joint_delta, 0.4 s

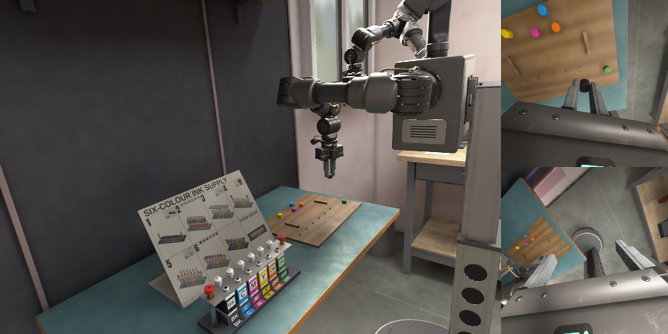R joints 144 38 -125 125 -68 34 -164, 420 -281 430, 0 0 -100, -42 -91 0, 110. L joints 94 1 -109 108 -71 -2 166, 419 21 166, 1 0 -100, -49 -87 0, 19. Torso joints 907. Base. Camera -133 1209 606, 61 -74 -28, -78 -61 -10

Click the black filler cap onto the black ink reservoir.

R500500500501500499501500 L522689472654508468499490 B500500500
